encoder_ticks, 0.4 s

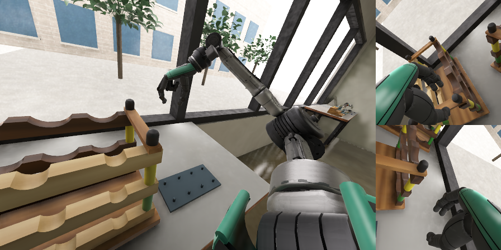R joints 145 80 -101 88 115 -87 -28, 503 -406 1067, -1 0 -100, 75 66 0, 40, tips 15 19 124, 24 74 125, 6 74 125, -10 40 66, -21 39 59. L joints 130 58 -72 75 97 -95 -3, 565 333 1165, 0 0 -100, -90 43 0, 40, tips 15 -19 124, 23 -74 125, 6 -74 125, -10 -40 66, -22 -39 59. Torso joints 148. Base. Head -50 17. Camera 176 -72 1215, 52 -73 -45, -74 -64 19
3692,2954,902,3048,3359,1064,1734,40,15,19,124,24,74,125,6,74,125,-10,40,66,-21,39,59,3530,2703,1232,2903,3150,966,2015,40,15,-19,124,23,-74,125,6,-74,125,-10,-40,66,-22,-39,59,148,0,0,2048,1479,2247

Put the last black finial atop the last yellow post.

3624,2904,892,2883,3287,1143,1740,40,15,19,124,24,74,125,6,74,125,-10,40,66,-22,39,59,3530,2704,1232,2904,3150,966,2016,40,15,-20,124,24,-74,125,6,-74,125,-10,-41,65,-21,-39,59,148,0,0,2048,1479,2247
